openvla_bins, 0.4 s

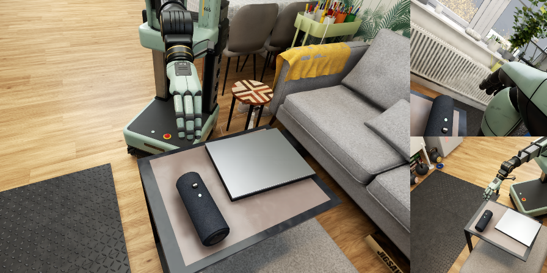R -32 -29 515, 0 91 42, 19 41 -89, 96, tips 15 -12 123, 21 106 124, 4 106 125, -12 107 122. Camera 1220, 7 -72 -69

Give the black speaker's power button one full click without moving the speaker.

done
